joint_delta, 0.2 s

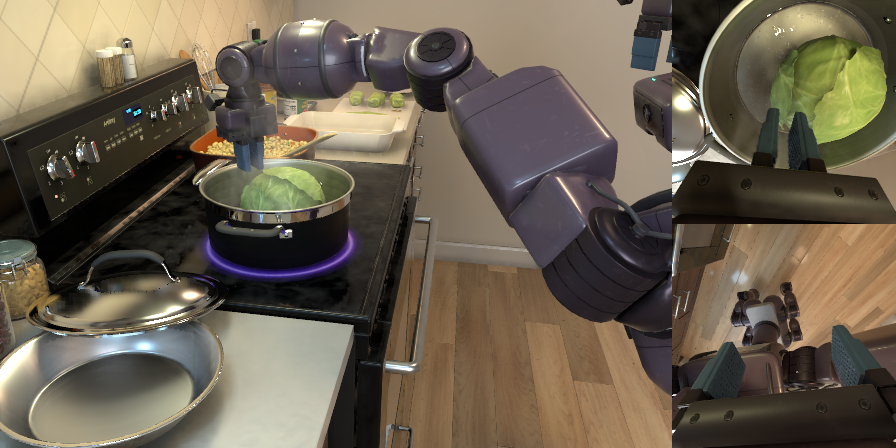R joints 149 84 -56 122 -37 114 -92, 438 -202 351, 0 0 -100, 0 -100 0, 94. L joints 152 21 133 58 52 85 145, 846 359 162, -1 -3 -100, 0 -100 3, 14. Torso joints 101. Camera -149 848 520, 76 -52 -40, -56 -83 1

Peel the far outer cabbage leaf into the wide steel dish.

R500500500500500500500500 L488509490493538523487503
